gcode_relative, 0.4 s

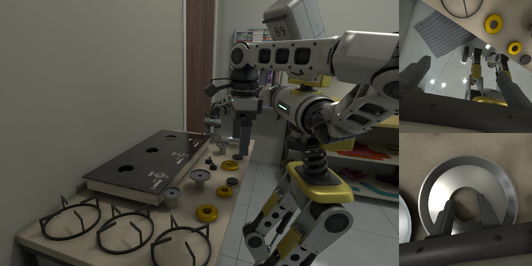R 351 -609 20, 19 43 -88, 91 -41 0, 38. L 308 260 315, 0 0 -100, 0 -100 0, 110. Base. Camera 407 796 517, 1 -95 -32, -100 -2 2

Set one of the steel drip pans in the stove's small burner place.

T1 G91 G1 X17.2 Y23.0 Z66.8 A0.0 B0.0 C0.0 S47.0
